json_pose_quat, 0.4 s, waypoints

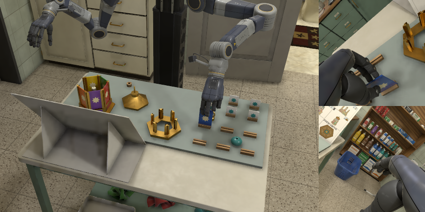R 421 -430 1004, 42 4 -90, 90 9 43, 96, tips 15 -12 123, 21 106 124, 4 106 125, -13 107 122, -28 104 102. L 538 382 936, 0 0 -100, -100 -6 0, 12, tips 15 -33 124, 24 -61 125, 6 -61 125, -10 -40 66, -21 -39 60. Base. Camera 1598 583 1813, -73 -27 -63, -35 94 1
{"right": {"position": [0.421, -0.430, 1.004], "rotation": [0.146, 0.655, 0.724, 0.163], "gripper": 0.096, "thumb": [0.015, -0.012, 0.123], "index": [0.021, 0.106, 0.124], "middle": [0.004, 0.106, 0.125], "ring": [-0.013, 0.107, 0.122], "little": [-0.028, 0.104, 0.102]}, "left": {"position": [0.538, 0.382, 0.936], "rotation": [0.001, -0.729, 0.684, 0.000], "gripper": 0.012, "thumb": [0.015, -0.033, 0.124], "index": [0.024, -0.061, 0.125], "middle": [0.006, -0.061, 0.125], "ring": [-0.010, -0.040, 0.066], "little": [-0.021, -0.039, 0.060]}, "base": [0.000, 0.000, 0.000]}

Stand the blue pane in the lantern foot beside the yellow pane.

{"right": {"rotation": [0.146, 0.655, 0.723, 0.163]}, "left": {"position": [0.538, 0.382, 0.931], "rotation": [0.002, -0.730, 0.684, 0.000], "gripper": 0.000, "thumb": [0.015, -0.039, 0.124], "index": [0.024, -0.053, 0.125], "middle": [0.006, -0.053, 0.125]}}
